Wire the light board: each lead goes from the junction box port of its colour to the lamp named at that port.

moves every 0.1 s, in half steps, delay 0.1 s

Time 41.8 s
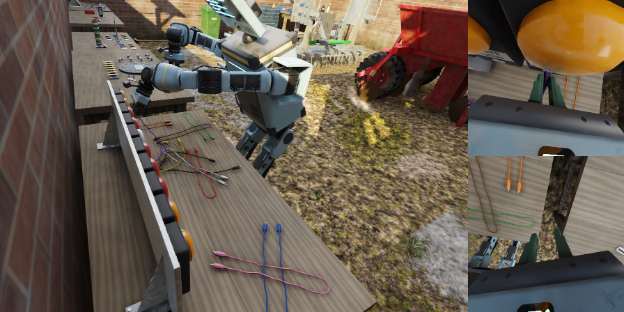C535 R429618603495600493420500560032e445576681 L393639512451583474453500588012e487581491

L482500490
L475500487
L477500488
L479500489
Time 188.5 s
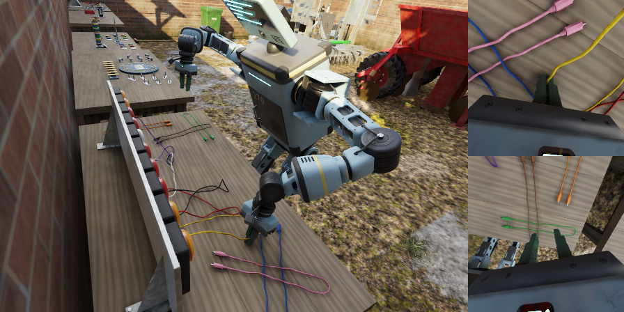C535 R452618558495600493420500560032e471566637 L530670372481597483433500574003e611584389

L494458506
L493444510
L489440512
L488440514
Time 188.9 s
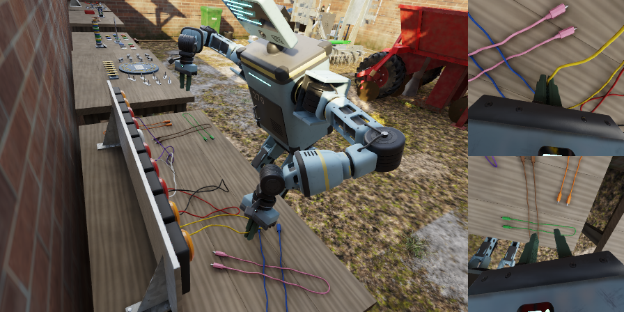C535 R452618558495600493420500560032e471566637 L529662373480597483433500574003e613583389

L485444519
L476464532
L465486545
L459498551
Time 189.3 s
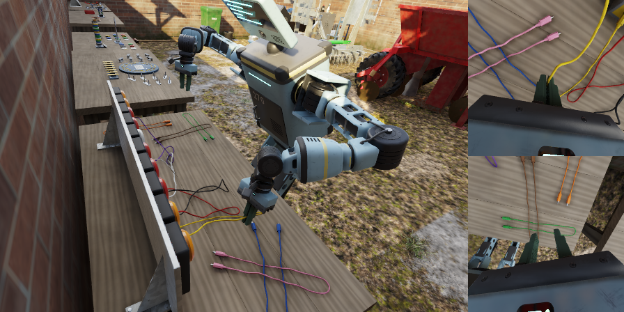C535 R452618558495600493420500560032e471566637 L525650378481597483433499574003e612582389

L462504550e453486491
L469520540e458492493
L479538527
L485556519
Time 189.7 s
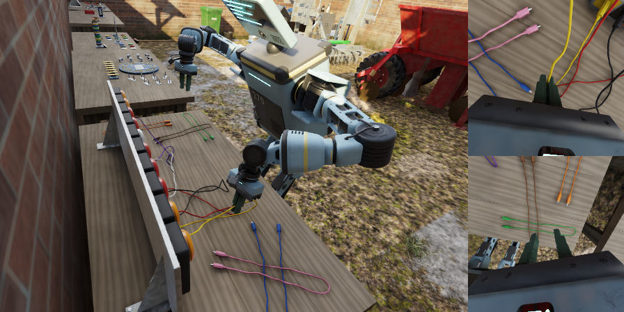C535 R452618558495600493420500560032e471566637 L517652388481597483433500574003e602580387

L490562515
L493558510
L496550507
L498530504
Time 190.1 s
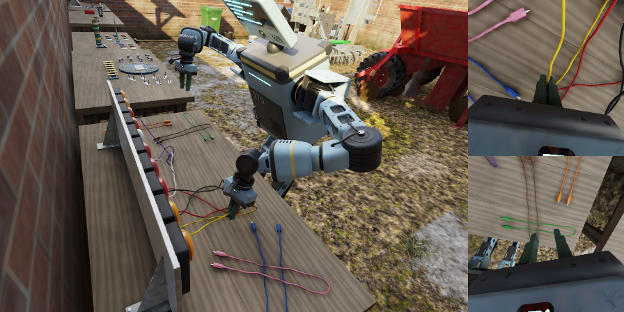C535 R452618558495600493420500560032e471566637 L515665392481597483433500574003e596583387

hold
L500500500
hold
hold
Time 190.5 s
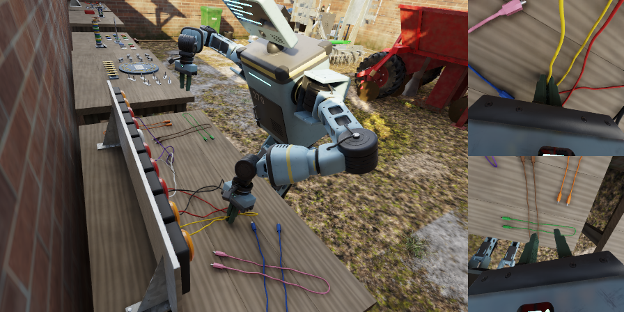C535 R452618558495600493420500560032e471566637 L514669392481597483433500574003e595585387

L500500500500500500517
hold
hold
hold
L499482502
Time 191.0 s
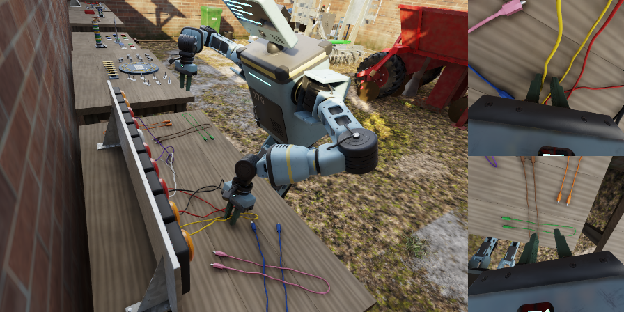C535 R452618558495600493420500560032e471566637 L514669392481597483433500574020e595585387

L499452502
L497424501
L498408499e515470501
L498400499e512468502
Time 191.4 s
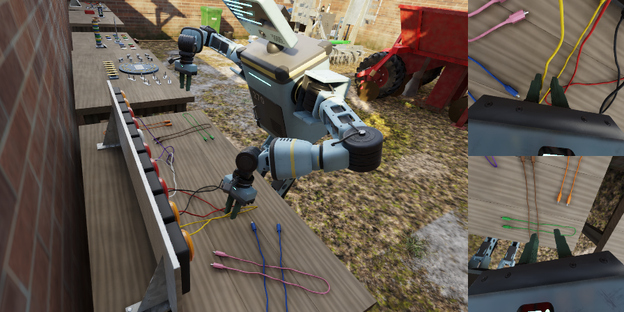C535 R452618558495600493420500560032e471566637 L514659392481597483433500574020e597582387

L500400500e517474502
L500412500e512478502
L500428500
L500452500
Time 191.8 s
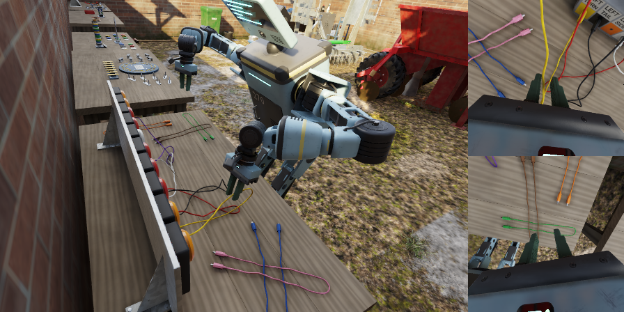C535 R452618558495600493420500560032e471566637 L514637392480597483433499574020e601576387

L500480500
hold
hold
hold
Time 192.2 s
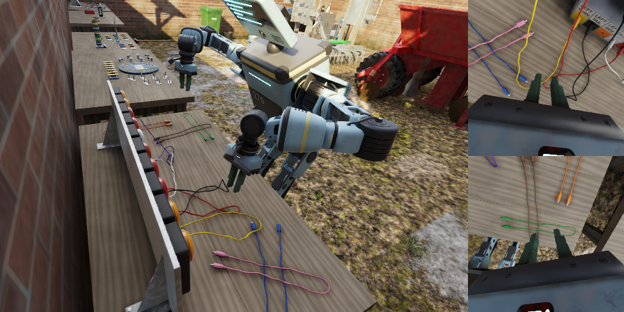C535 R452618558495600493420500560032e471566637 L514631393481597483433500574020e601575387

hold
hold
hold
hold
L527494480500498500512
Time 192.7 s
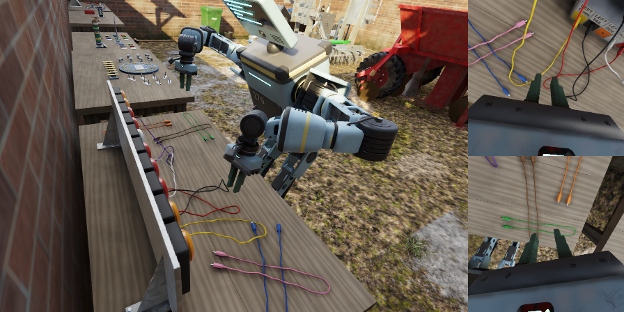C535 R452618558495600493420500560032e471566637 L514631393481597483433500574020e601575387

L557488458500494500500
L580484443501488498500
L593484437504482497500
L596486431504476497500
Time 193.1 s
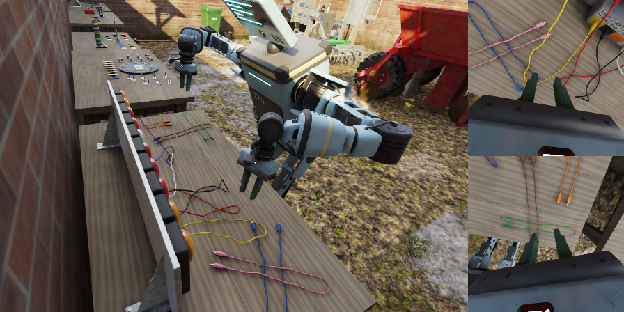C535 R452618558495600493420500560032e471566637 L528628383483597483428499570032e612577389

L597492430504472497500
L599496431504470497500
L599500431504468497500e555526532
L596508431502466496500e546528529
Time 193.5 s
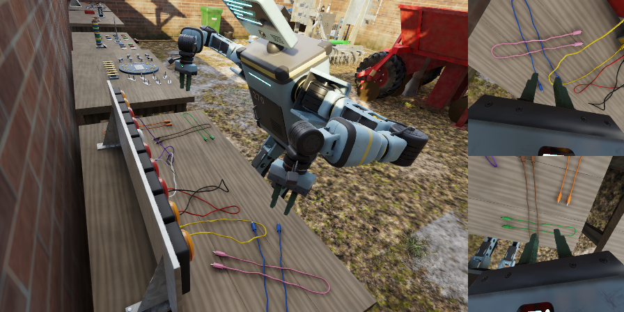C535 R452618558495600493420500560032e471566637 L550627368487598483415498553032e629583396

L595516433502466496500
L592526434502466496500
L591540436502468496500
L584554441501474498500e524514520
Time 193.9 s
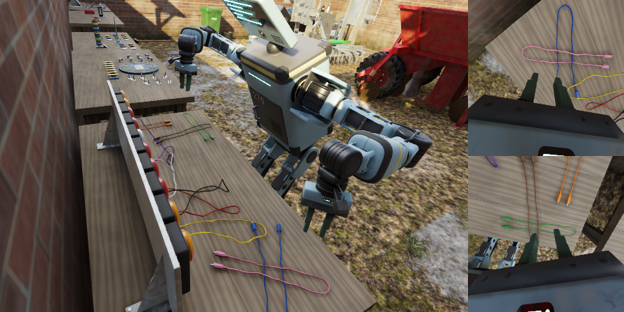C535 R452618558495600493420500560032e471566637 L571632353494598483404499529032e639587402

L572568450501480498500e516512513
L554568463499488497500e512508511
L536558476498494499500e506506506
L516532488
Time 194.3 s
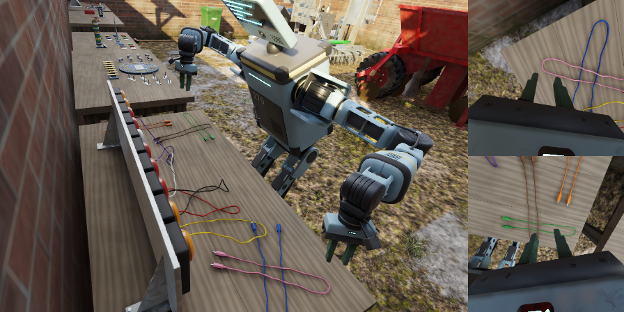C535 R452618558495600493420500560032e471567637 L585646343497599483401500516032e643590405

hold
L500500500
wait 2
L499522493505500498486
L496546486511502497500
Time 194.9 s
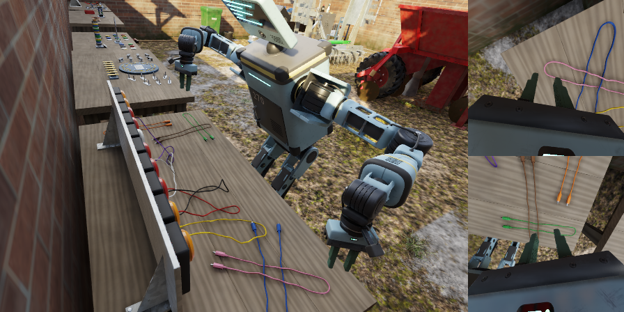C535 R452618558495600493420500560032e471567637 L586649342497598483401500516032e643590406

L497560485513502498500
L498566487514502499500
L499560493
L500550496503500499500
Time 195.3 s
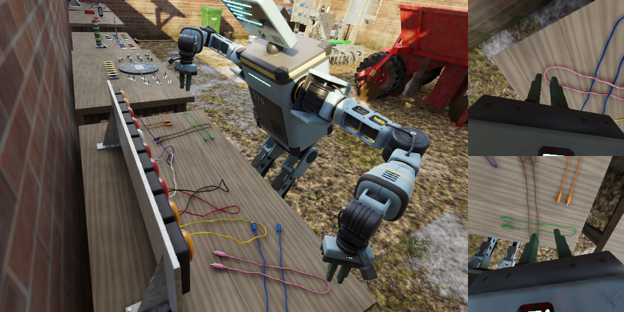C535 R452618558495600493420500560032e471567637 L586661339499600492401500517018e636587400

L501538498
L500528500
L502516501
hold
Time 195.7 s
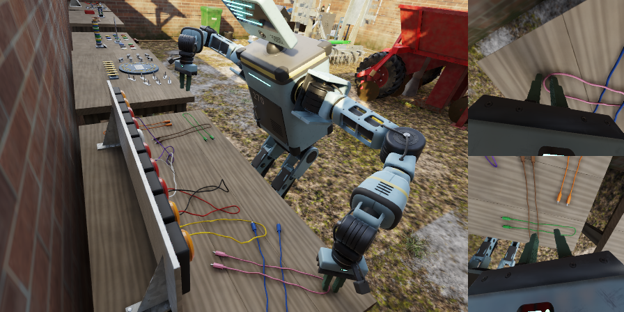C535 R452618558495600493420500560032e471567637 L586670338499600493401500517018e632586397

hold
hold
hold
L498500499500500500482
hold
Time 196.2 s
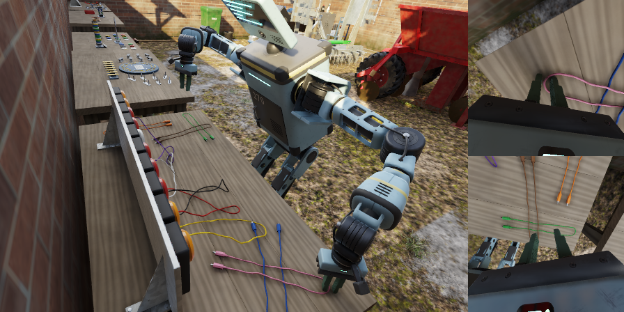C535 R452618558495600493420500560032e471567637 L586670338499600493401500517018e632586397

hold
hold
hold
hold
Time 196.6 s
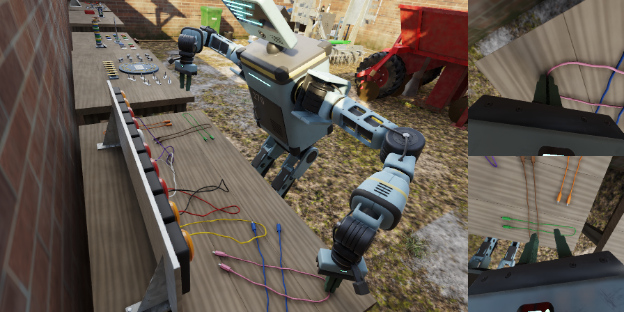C535 R452618558495600493420500560032e471567637 L586670338499600493401500517003e632586397

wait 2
L498476499
L495448497
L489426499
L486418504
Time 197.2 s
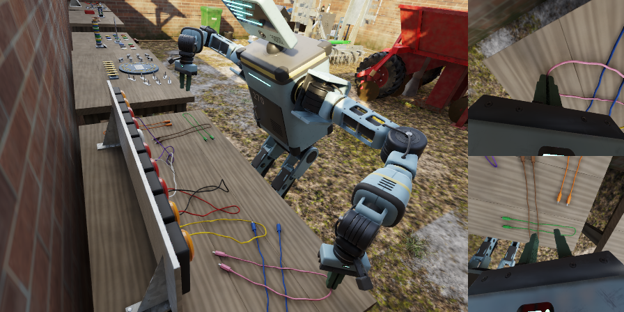C535 R452618558495600493420500560032e471567637 L585663338499600493401500517003e633586398

L481416510498500499500
L474420515
L470422518498500499500
L468424521497500501500
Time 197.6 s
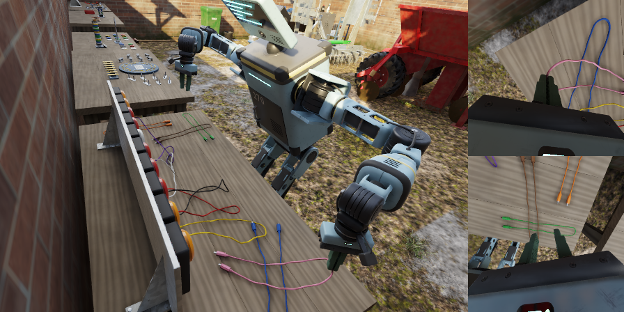C535 R452618558495600493420500560032e471567637 L580644340499600492402500517003e635586400

L465424522
L465424522497500501500
L467424523
L470422522497500501500
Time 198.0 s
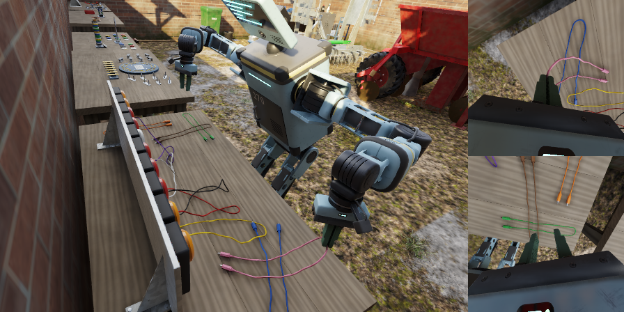C535 R452618558495600493420500560032e471567637 L573627346498599490402500517003e634584399

L471422521495504502500
L469422520491508504500
L471422521490510506500
L471422521488512505500
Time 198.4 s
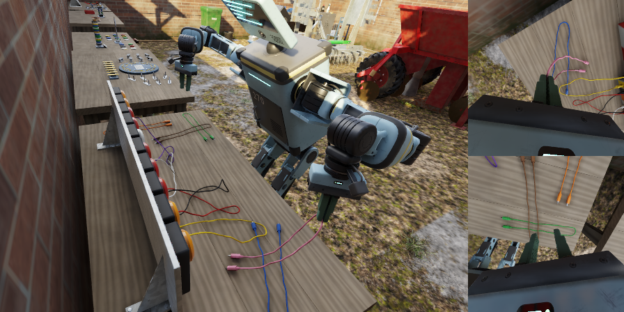C535 R452618558495600493420500560032e471567637 L566610350495599485402499521003e631582397

L470424522486516506500
L470426522483520507500
L470424522480520507500
L471426521478520506500
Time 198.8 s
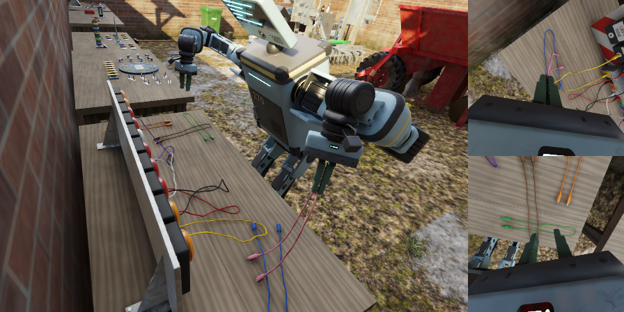C535 R452618558495600493420500560032e471567637 L560592355488596474406498534003e628580395

L473436517479520505500
L478448515485516503500
L488470509492508502500
hold
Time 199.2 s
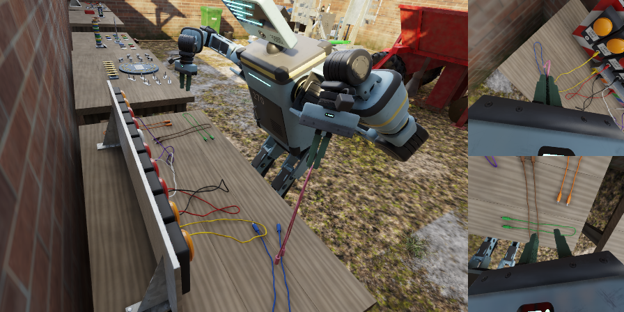C535 R452618558495600493420500560032e471567637 L554579359481591463411500546003e625577394

hold
L501500498500500500500
hold
L500500500
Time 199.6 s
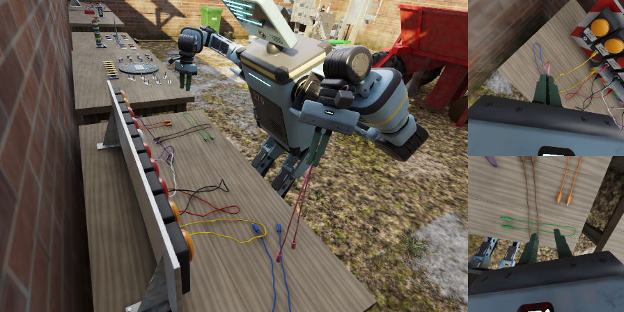C535 R452618558495600493420500560032e471567637 L554579359480591463412500547003e624577394

hold
hold
hold
hold
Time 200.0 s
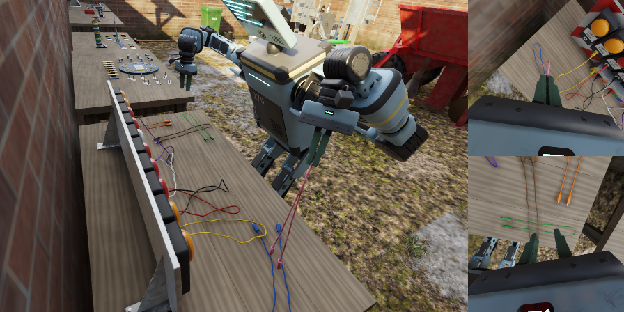C535 R452618558495600493420500560032e471567637 L554579359480591463412500547003e624577394

hold
hold
hold
hold
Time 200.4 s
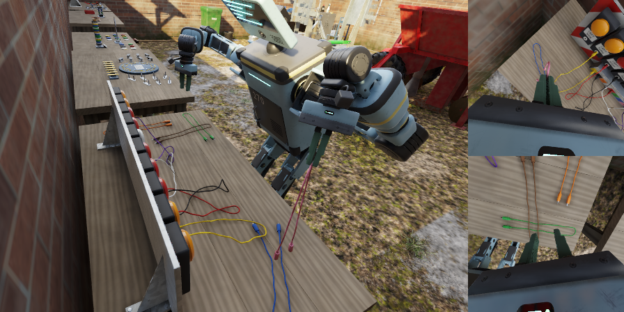C535 R452618558495600493420500560032e471567637 L554579359480591463412500547003e625577394

hold
hold
hold
hold
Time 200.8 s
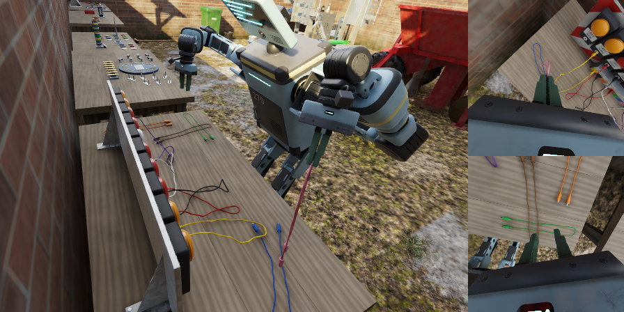C535 R452618558495600493420500560032e471567637 L554579359480591463412500547003e625577394

hold
hold
hold
hold
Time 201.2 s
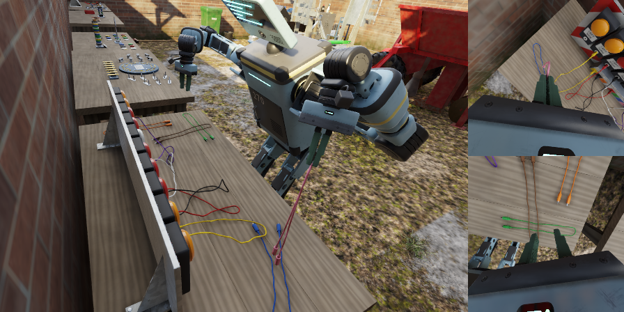C535 R452618558495600493420500560032e471567637 L554579359480591463412500547003e625577394

hold
hold
hold
hold
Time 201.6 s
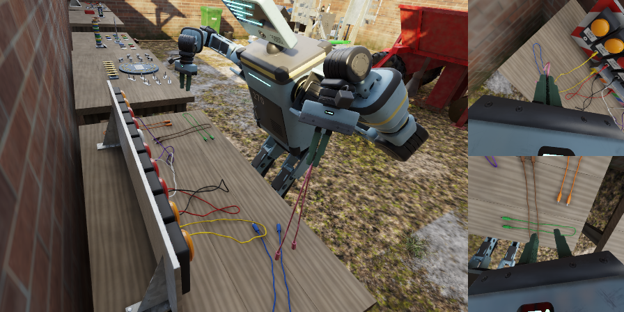C535 R452618558495600493420500560032e471567637 L554579359480591463412500547003e625577394

hold
hold
hold
hold
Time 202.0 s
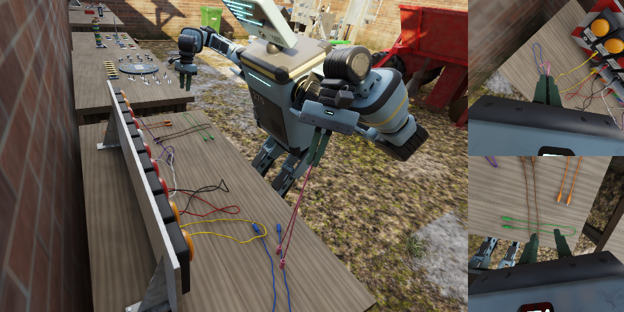C535 R452618558495600493420500560032e471567637 L554579359480591463412500547003e625577394

hold
hold
hold
hold
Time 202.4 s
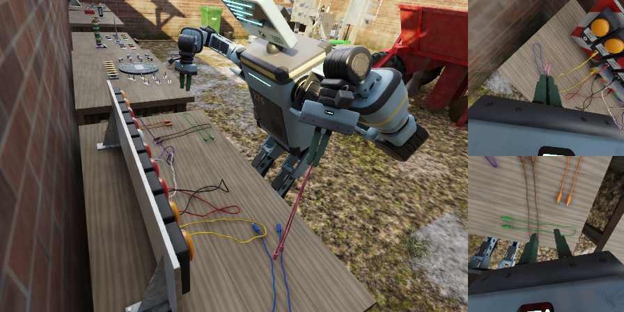C535 R452618558495600493420500560032e471567637 L554579359480591463412500547003e625577394

hold
L495490522500510500500
L489478546500520500500
L484472564500526500500
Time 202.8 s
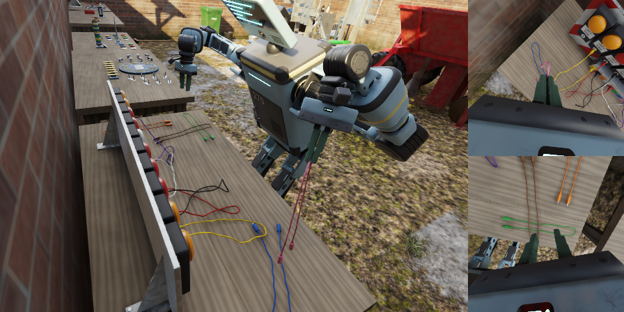C535 R452618558495600493420500560032e471567637 L553577363478591464414500551003e624577394

L481472574501528498500
L479476577501528498500
L478482579502524501500
L477488581502518501500
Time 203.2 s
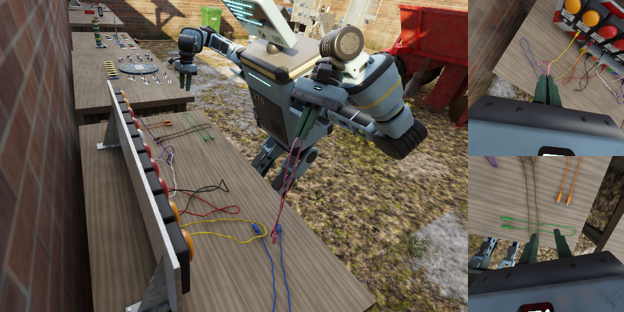C535 R452618558495600493420500560032e471567637 L549572379472591469427501568003e622575393

L474492582500512500500
L472500581
L470508581502502501500e472478494
L468514580e467474494
